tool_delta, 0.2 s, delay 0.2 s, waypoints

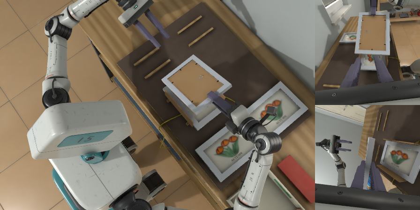R 132 1081 361, -53 46 71, 33 89 -32, 15. L -44 1097 595, 63 53 -57, -67 -1 -74, 38. Base. Camera 2160, -5 95 30, 100 5 0

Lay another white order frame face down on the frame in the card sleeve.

R502556506515499509486 L500500500500501500500 B500500500
